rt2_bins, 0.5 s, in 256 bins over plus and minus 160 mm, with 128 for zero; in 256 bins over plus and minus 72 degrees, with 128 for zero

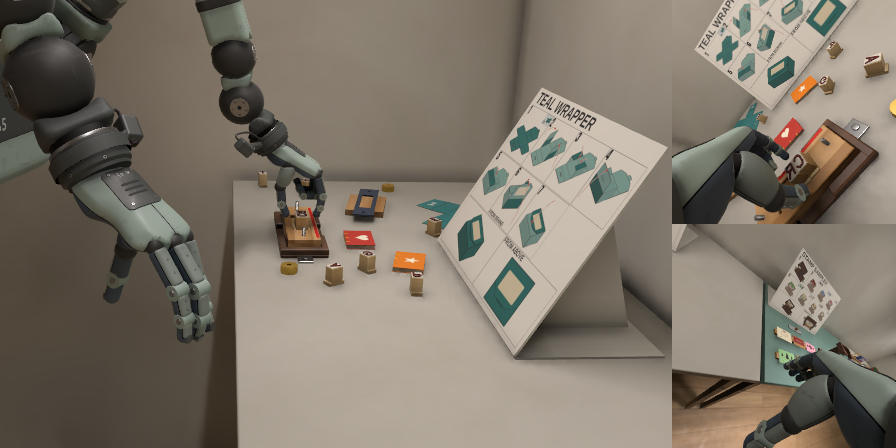R 483 -380 175, 0 0 -100, 94 -34 0, 81, tips 13 -10 103, 18 89 104, 3 90 105, -11 90 102. L 450 294 53, 0 1 -100, -95 -31 -1, 24, tips 12 -14 104, 13 -64 105, 6 -37 62, -9 -34 55. Base. Camera 738 -972 461, -17 93 -31, 98 19 4

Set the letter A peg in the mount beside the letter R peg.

0 128 128 128 128 128 128 0 128 128 128 128 128 128 128 128 128 128 128 128 134 116 165 128 128 105 180 128 128 128 128 128 128 128 128 128 128 128 128 128 128 128
